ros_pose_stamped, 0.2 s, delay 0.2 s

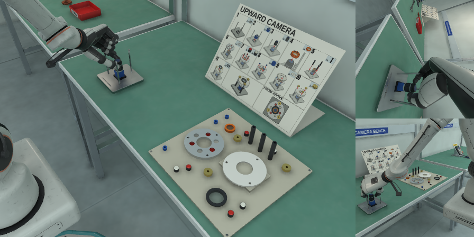R 587 357 78, 58 -30 -76, 51 86 5, 20, tips 21 38 177, 21 96 178, 9 62 101, -14 57 92, -30 55 84. Camera 101 -565 720, 48 56 -68, 76 -65 0
pose: {position: {x: 0.5867, y: 0.3568, z: 0.0784}, orientation: {x: 0.256, y: 0.903, z: -0.068, w: 0.339}}
gripper: {position: 0.0199}
thumb: {thumb_x: 0.0211, thumb_y: 0.0379, thumb_z: 0.1767}
index: {index_x: 0.0210, index_y: 0.0960, index_z: 0.1779}
middle: {middle_x: 0.0092, middle_y: 0.0621, middle_z: 0.1005}
ring: {ring_x: -0.0137, ring_y: 0.0572, ring_z: 0.0921}
little: {little_x: -0.0304, little_y: 0.0552, little_z: 0.0841}

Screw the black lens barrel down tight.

pose: {position: {x: 0.5869, y: 0.3566, z: 0.0786}, orientation: {x: 0.257, y: 0.903, z: -0.068, w: 0.339}}
gripper: {position: 0.0124}
thumb: {thumb_x: 0.0211, thumb_y: 0.0429, thumb_z: 0.1767}
index: {index_x: 0.0210, index_y: 0.0910, index_z: 0.1779}
middle: {middle_x: 0.0083, middle_y: 0.0620, middle_z: 0.1056}
ring: {ring_x: -0.0137, ring_y: 0.0574, ring_z: 0.0933}
little: {little_x: -0.0301, little_y: 0.0559, little_z: 0.0840}
